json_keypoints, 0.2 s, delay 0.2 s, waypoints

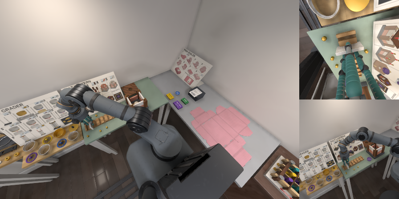R 549 379 50, 0 -1 -100, 87 49 0, 33. Base. Camera 3 131 839, 50 -31 -81, -52 -85 0
{"arm": {"points": [548.6, 379.9, 169.6, 525.7, 366.4, 49.7, 571.9, 392.0, 49.6]}, "base": [0.0, 0.0, 0.000]}

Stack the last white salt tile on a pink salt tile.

{"arm": {"points": [547.6, 379.5, 168.6, 535.2, 372.6, 48.5, 562.3, 387.4, 48.8]}, "base": [0.1, 0.7, 0.000]}
